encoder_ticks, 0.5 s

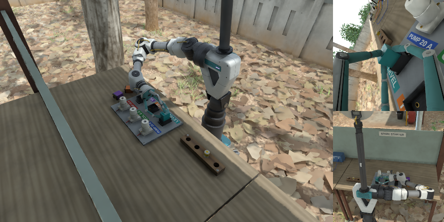R joints 66 73 -81 125 -30 35 -94, 427 -9 60, 0 96 -27, 2 -27 -96, 34, tips 0 -22 197, 25 1 198, -23 0 198. Torso joints 208. Base. Camera 897 639 775, -45 -60 -65, -80 60 1
2796,2878,1126,3466,1706,2443,982,34,0,-22,197,25,1,198,-23,0,198,208,0,0,2048

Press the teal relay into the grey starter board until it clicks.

2824,2879,1125,3476,1678,2443,1034,33,0,12,185,-24,-15,175,25,-15,175,207,0,0,2048
